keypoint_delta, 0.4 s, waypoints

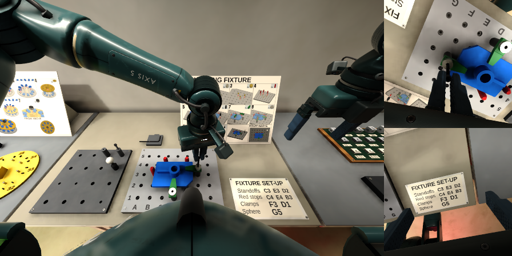R 306 235 221, 0 100 0, 100 0 0, 110. L 21 336 224, -1 100 1, -97 -1 -26, 9. Base. Head 0 44. Camera 478, 0 69 72, 100 0 0

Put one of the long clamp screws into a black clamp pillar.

R500500501500500498500501498 L499520500512500496492500504 B499500500
